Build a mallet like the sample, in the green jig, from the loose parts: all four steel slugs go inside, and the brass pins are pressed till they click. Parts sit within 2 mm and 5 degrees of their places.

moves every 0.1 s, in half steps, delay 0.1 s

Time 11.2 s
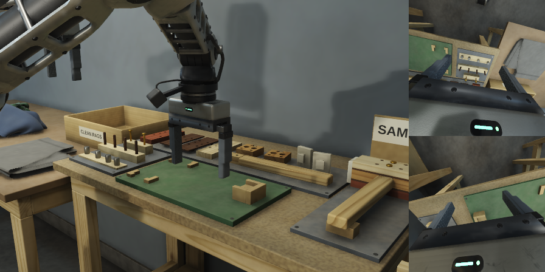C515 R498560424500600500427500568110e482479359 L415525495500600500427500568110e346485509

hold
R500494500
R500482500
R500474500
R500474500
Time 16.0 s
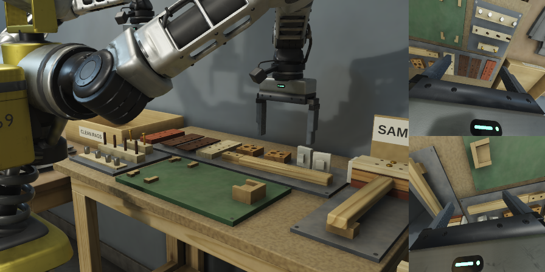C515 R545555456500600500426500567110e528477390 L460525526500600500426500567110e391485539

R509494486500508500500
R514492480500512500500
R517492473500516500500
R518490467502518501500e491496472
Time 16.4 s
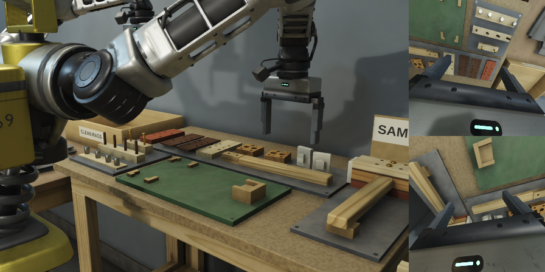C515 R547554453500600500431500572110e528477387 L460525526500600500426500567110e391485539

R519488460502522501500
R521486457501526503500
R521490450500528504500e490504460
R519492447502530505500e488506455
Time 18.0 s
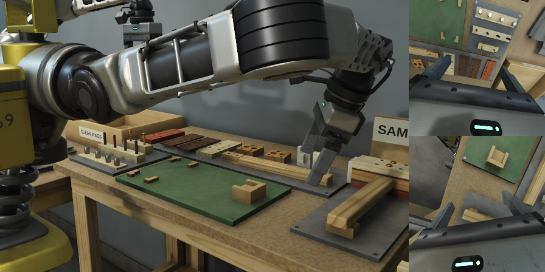C515 R546558417467592522517483597110e520499350 L460525526500600500426500567110e391485539

R453528520502512534500e512566497
R449524529500508533500e520566509
R447520537498502532500e520562518
R445512541495498529500e525556527
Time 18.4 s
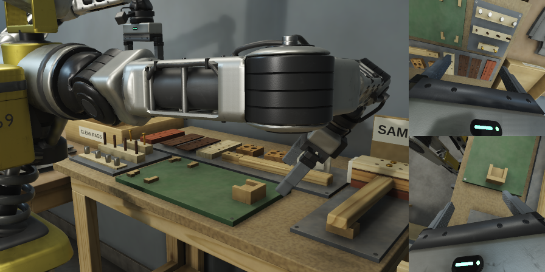C515 R537563421450582526528487595110e522512349 L460525526500600500426500567110e391485539

R445508542492494527500e528554535
R446504543491490524500e530544543
R448498544488486521500e532530550
R451492543483484516500e533520557
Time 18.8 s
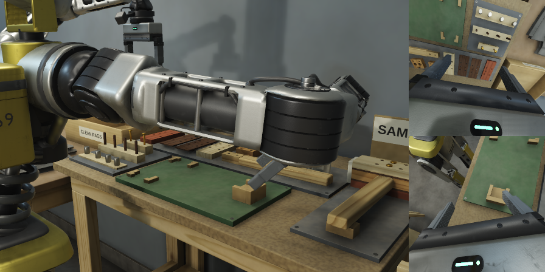C515 R525566431432571519525499597110e528523356 L460525526500600500426500567110e391484539

R455490543481484511500e532514564
R465490545482486505500e531506570
R475492552480490500500e529496574
R484492561481494493500e528484577
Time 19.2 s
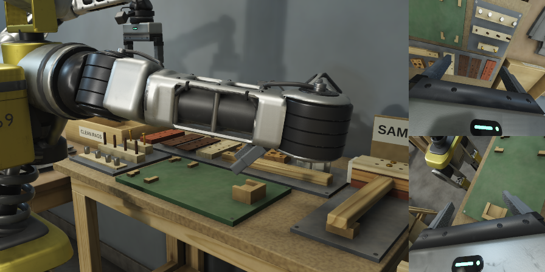C515 R517564440426567503515512598110e535527370 L460525526500600500426500567110e391485539

R493492570482498487500e524474584
R503492577484504483500e520462589
R510492582484508477500e514456588
R515490585487512472500e505452584
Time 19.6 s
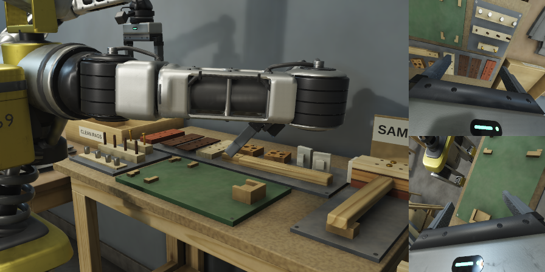C515 R515562456432573491516526595110e540521388 L460525526500600500426500567110e391485539

R522488585489514468500e497442581
R526484581491516467500e491438575
R530480576495518464500e484436566
R531474570497518465500e480438561
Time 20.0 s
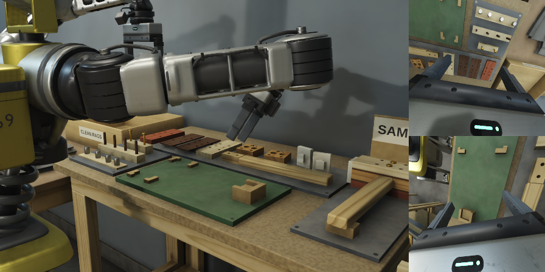C515 R520559474450586491532528590110e540510406 L460525526500600500426500567110e391485539

R534470563497518465500e474438554
R534466558499518464500e472442544
R534464549503516466500e473448538
R530464543503516470500e472450531
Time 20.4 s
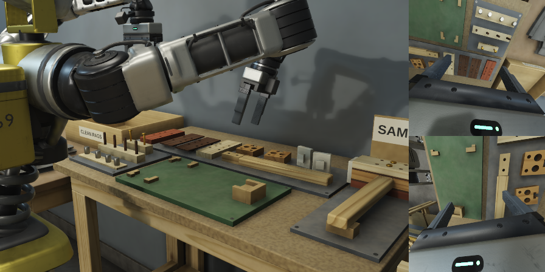C515 R528552487473596494550519584110e535497418 L460525526500600500426500567110e391485539

R529464536502514472500e471454528
R527466533503512475500e472460522
R523468526503510479500e476468518
R519472520503508484500e481474513
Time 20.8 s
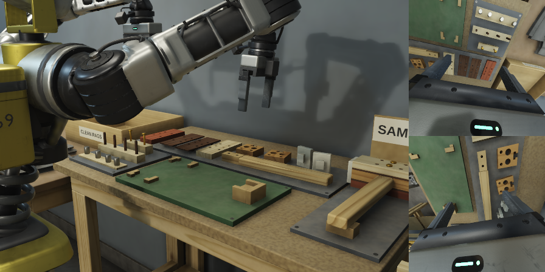C515 R534545494491600498561507579110e529487424 L460525526500600500426500567110e391485539

R515478516504506486500e485480508
R508486511502504490500e489488504
R505492504e494494504
hold
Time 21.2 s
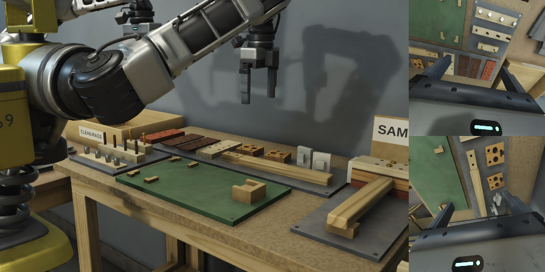C515 R536541497500600500564500577110e526483426 L460525526500600500426500567110e391485539

hold
R500500500
hold
R501506498500502500460 L500504504500500500460
R505520494500502500460 L503516521500500500460
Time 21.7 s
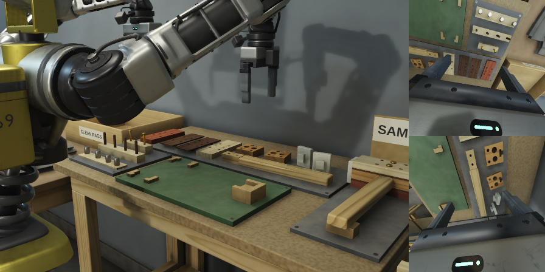C515 R537540497500600500564500577110e525482426 L460525526500600500426500567110e391485539

R512538488500500500460 L505530545500500500475
R519558483500500500474 L509546566
R522574477 L508558577500502500500
R522580477 L509566579
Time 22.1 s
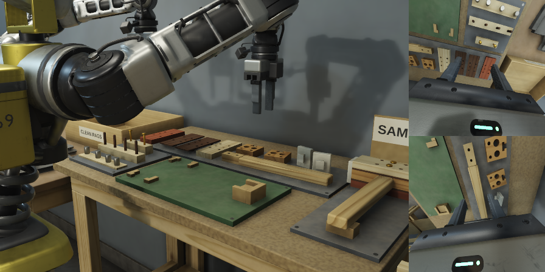C515 R539550494500600500565500576048e528485424 L462533536500600500426500567067e391489541

R520572481e524540482 L512568578
R516556485 L510570578
R511538490502502501500 L509570575
L510572573500502500500
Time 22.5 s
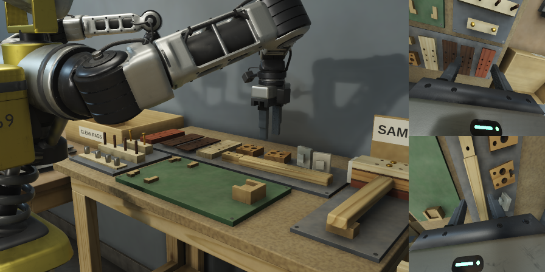C515 R543564491500600500565500576048e533493421 L464547553500600500426500568067e392497544

R501504498500500500500 L508574572e524532505
L509576570e523532502
L508570563
L506556549
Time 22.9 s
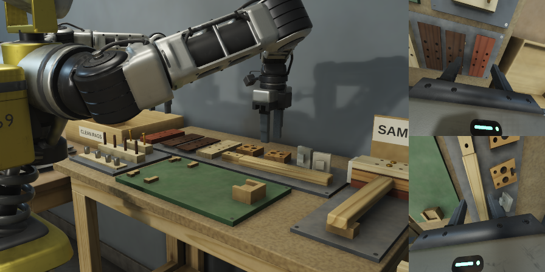C515 R544565490500600500565500576048e533494420 L466563568500600499427500568067e397504545

L504538533
L503518517503500499500
hold
hold
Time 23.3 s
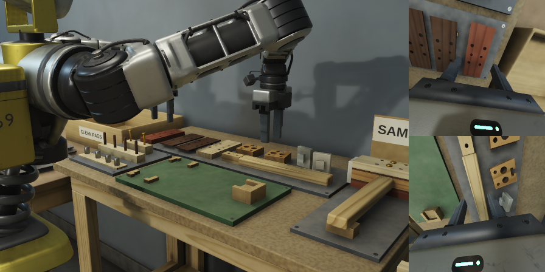C515 R544565490500600500565500576048e533494421 L466570574500600500427500568067e401509545

hold
hold
L501516498
L499534497
L499554497
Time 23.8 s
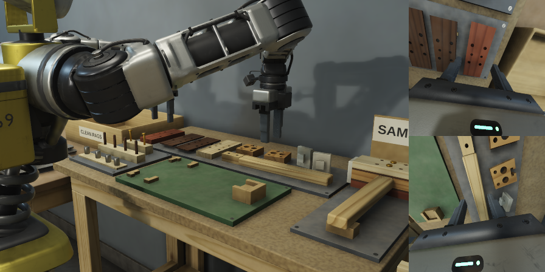C515 R544565490500600500565500576048e533494421 L467571574500600500427500568067e401510545

L500562500
L500554500
L500538500
L501520498
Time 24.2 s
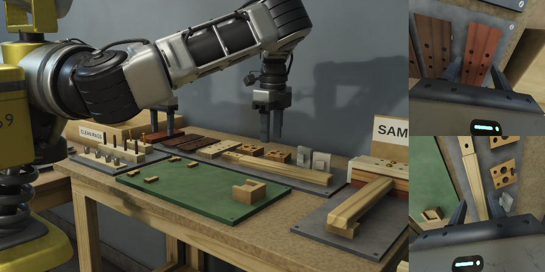C515 R544565490500600500565500576048e533494421 L466581574500600500427500568067e401515545

hold
hold
hold
L500500500500500500460
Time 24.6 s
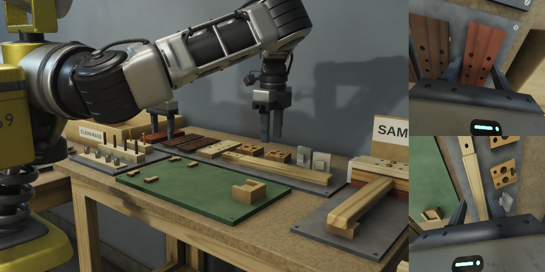C515 R544565490500600500565500576048e533494421 L466585574500600500427500568067e402516545

L500500500500500500460
L500500500500500500460
L500500500500500500490
L500486500500500500490
L501462498500500500490
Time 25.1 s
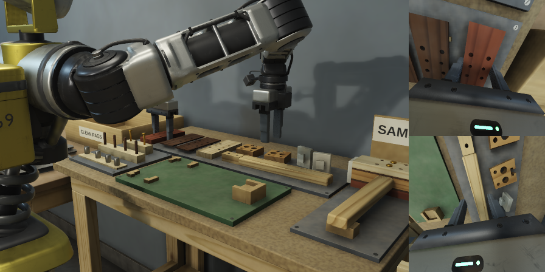C515 R544565490500600500565500576048e533494421 L466585574500600500427500568058e402516545

L502440477
L506430441
L509434416
L510442405e488458497
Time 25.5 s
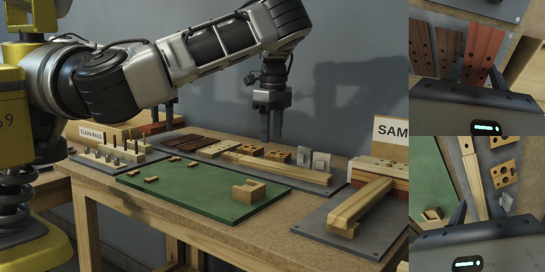C515 R544565490500600500565500576048e533494421 L467573566500600501427500568058e399511545

L510458399
L510480394
L513496389
L513500389498498499500
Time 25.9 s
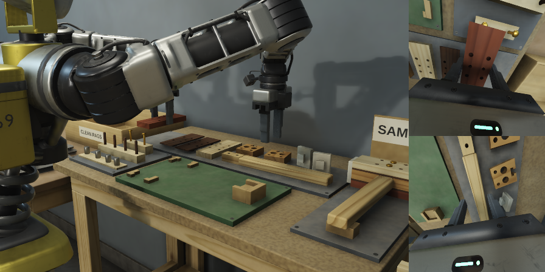C515 R544565490500600500565500576048e533494421 L469566544500600501427499568058e397504545

L513500389
L511502388
L512512391e544490486
L513526393
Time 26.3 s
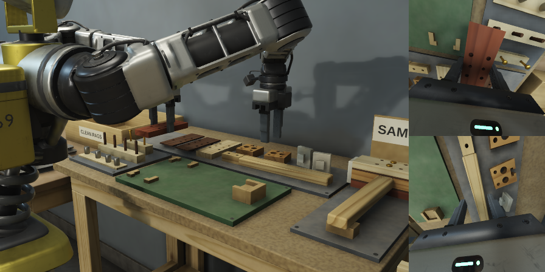C515 R544565490500600500565500576048e533494421 L472566520500600501426500568058e403502543

L511538397
L509546400
L508544413
L507536433
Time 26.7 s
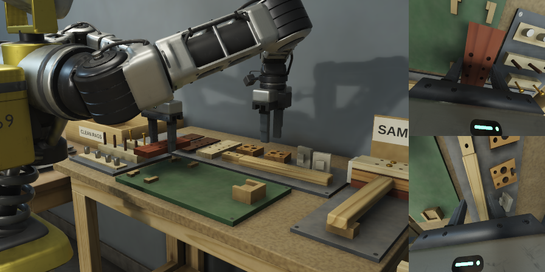C515 R544565490500600500565500576048e533494421 L474575498500600500426500568058e414503539

L504522458498498499500
L501510483
hold
hold
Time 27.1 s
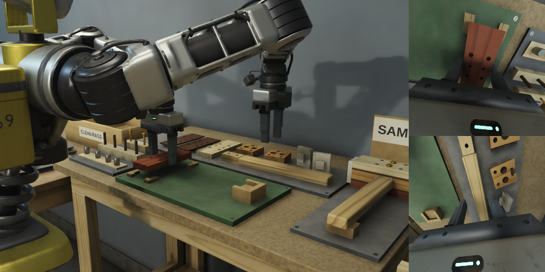C515 R544565490500600500565500576048e533494421 L475579491501600500426501567058e421506536

hold
L501506503
L501512503
L502514501
L500512500
